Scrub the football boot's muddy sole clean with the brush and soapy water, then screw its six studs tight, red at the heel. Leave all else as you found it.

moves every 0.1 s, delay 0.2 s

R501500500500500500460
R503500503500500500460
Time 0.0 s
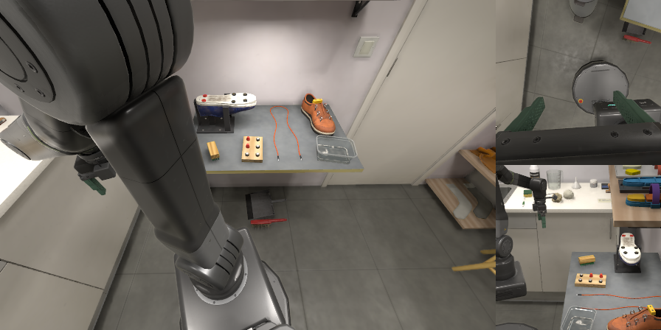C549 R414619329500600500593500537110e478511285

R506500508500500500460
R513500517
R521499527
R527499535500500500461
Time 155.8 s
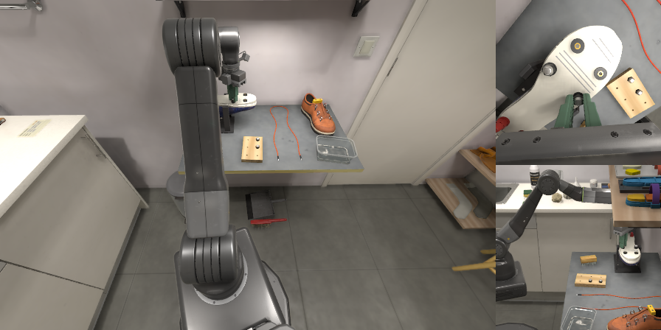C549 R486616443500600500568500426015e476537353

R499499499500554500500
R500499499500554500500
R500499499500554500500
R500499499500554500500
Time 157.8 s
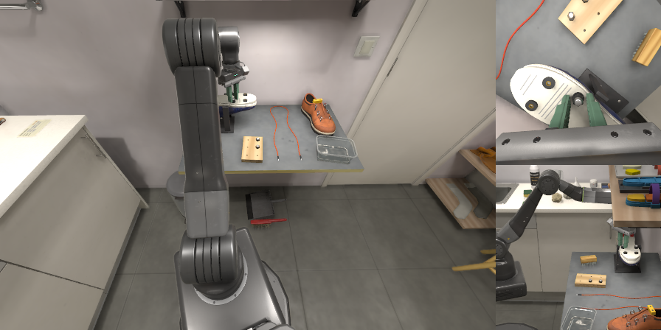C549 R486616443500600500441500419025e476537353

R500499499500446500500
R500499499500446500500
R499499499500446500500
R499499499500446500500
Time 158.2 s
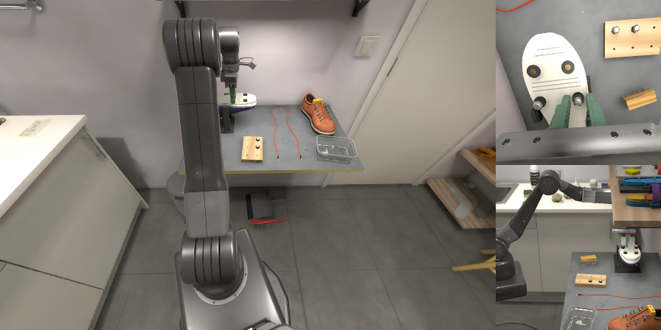C549 R486616443500600500517500401025e476537353

R500499498500446500500
R500500498500446500500
R500499499500446500500
R499499499500446500500
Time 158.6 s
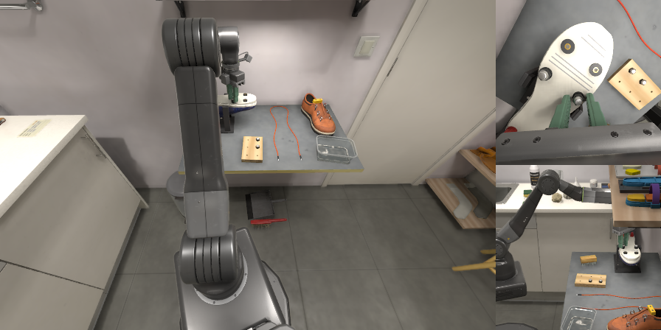C549 R486616443500600500583500444025e476537353

R499499499500445500500
R500499499500445500500
R500499499500446500500
R500499498500446500500
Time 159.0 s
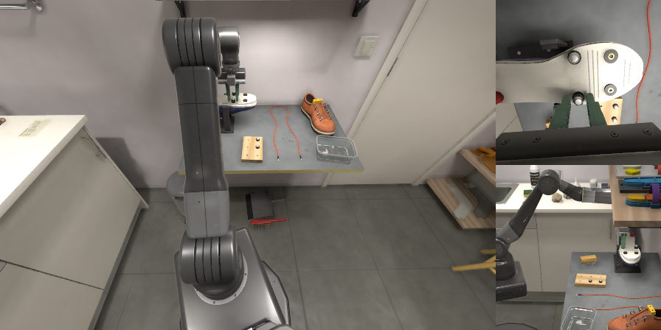C549 R486616443500600500598500521025e476537353

R500499498500446500500
R500499499500446500500
R499499499500446500500
R499499499500446500500
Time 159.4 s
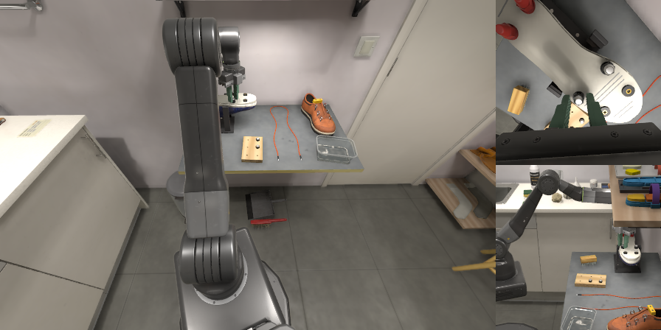C549 R486616443500600500553500585025e476537353

R500499499500446500500
R500500499500446500500
R500499499501446500500
R499499498501445500500
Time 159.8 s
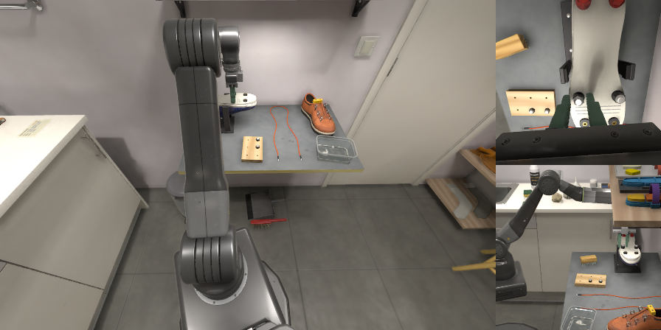C549 R486616443500600499475501597025e476538353

R500499498500445500500
R500499499500450500500
R500499499500469500500
R499499499500488500500
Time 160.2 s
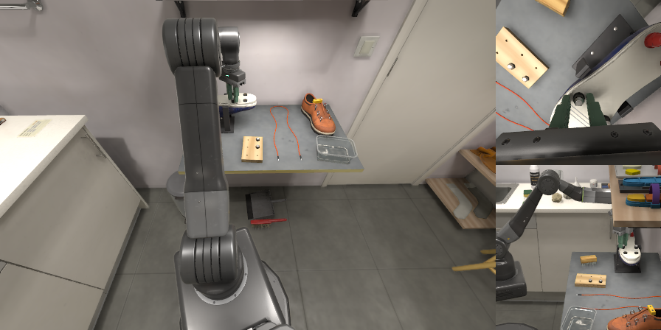C549 R486616443500600499413500549025e476537353

hold
R500499499500500500475
hold
hold
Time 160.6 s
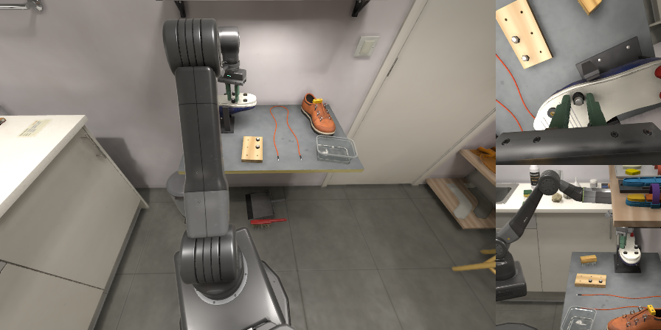C549 R486616443500600499405500532025e476538353

hold
hold
hold
R500499499501504500500
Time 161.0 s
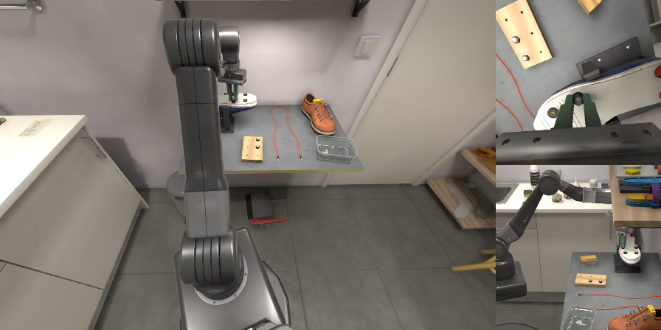C549 R486616443500600499405500532015e476538353

R500499499501523500500
R500499499500543500500
R500499499500552500500
R500499499500553500500
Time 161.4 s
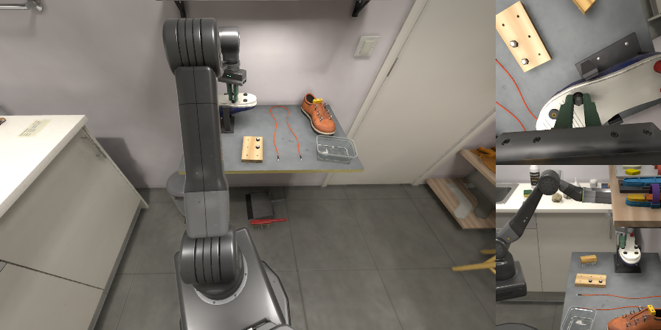C549 R486616443500600500415500553015e476537353

R500499498500554500500
R500499498500555499500
R500499499500554499500
R500499499500554500500
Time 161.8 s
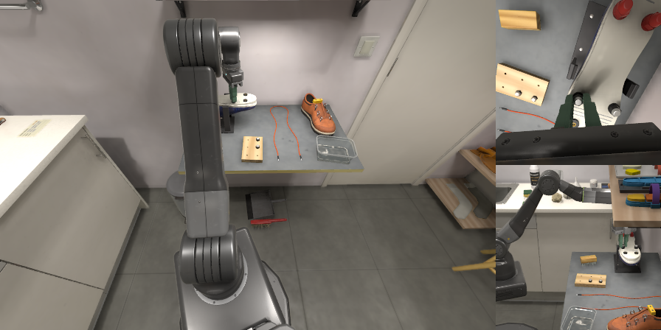C549 R486616443499600500479500598015e476537353

R500499499500554500500
R500499499500554500500
R500499499500554500500
R500499499500555500500
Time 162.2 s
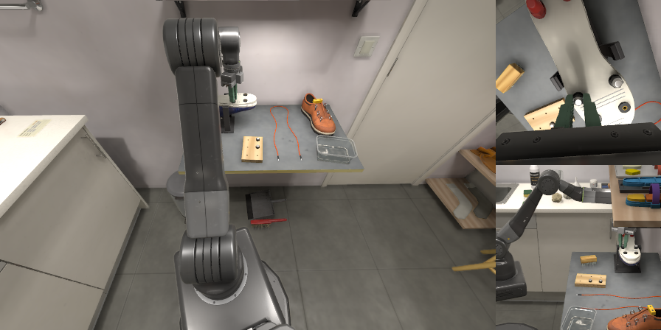C549 R486616443499600500555500583015e476537353

R500499499500555500500
R500499499500554500500
R500499499500554500500
R499499499500554500500
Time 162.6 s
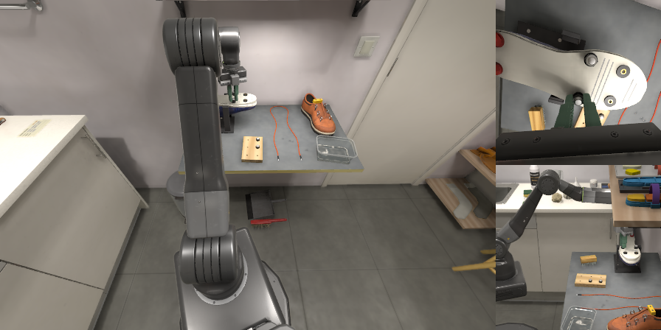C549 R486616443500600500598500517015e476537353

R499499499500554500500
R500499498500554500500
R500499498500554500500
R500499499500554500500
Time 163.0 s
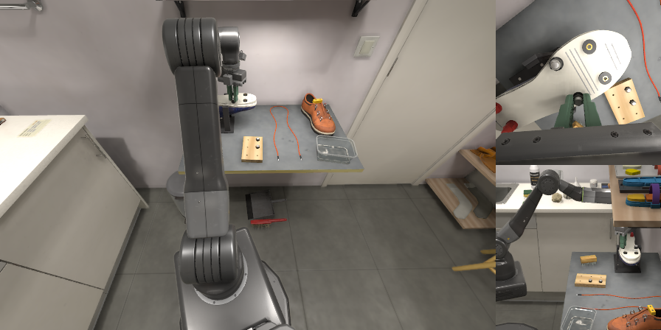C549 R486616443500600500581500441015e476537353

R500499499500555500500
R499499499500555500500
R499499499500554500500
R499499499500554500500
